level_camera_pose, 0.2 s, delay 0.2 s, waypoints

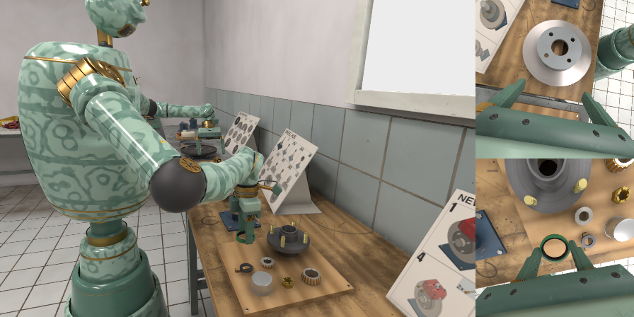R 30 416 693, 1 100 0, 27 0 -96, 54. L -123 342 1315, 14 88 -46, -96 1 -28, 110. Base. Camera 479, 1 27 96, 100 -2 0
R508604423501600500527500404054 L469586579514588454404501472110 B500500500

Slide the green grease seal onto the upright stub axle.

R507583430500600500527500404043 L469585579514588454404500472110
